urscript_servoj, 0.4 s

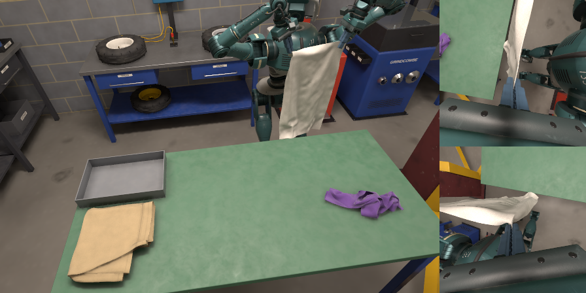R joints 125 47 -69 107 133 -103 -121, 310 -138 1288, 6 34 -94, 32 -89 -31, 2. L joints 149 39 -104 101 -32 89 -31, 325 94 1287, -2 -33 -94, -100 7 -1, 2. Torso joints 401. Base. Camera 1409 -646 1823, -72 11 -69, 19 98 -5
servoj([2.1733, 0.8276, -1.2040, 1.8668, 2.3297, -1.7908, -2.1065]) # right
rq_move(251) # right
servoj([2.5962, 0.6834, -1.8232, 1.7584, -0.5521, 1.5450, -0.5349]) # left
rq_move(250) # left
set_torso([0.401])
set_base([0.000, 0.000, 0.0000])

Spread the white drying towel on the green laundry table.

servoj([2.1709, 0.8299, -1.2031, 1.8714, 2.3293, -1.7885, -2.1063]) # right
rq_move(255) # right
servoj([2.5997, 0.6858, -1.8273, 1.7631, -0.5504, 1.5428, -0.5372]) # left
rq_move(255) # left
set_torso([0.359])
set_base([0.000, 0.000, -0.0002])
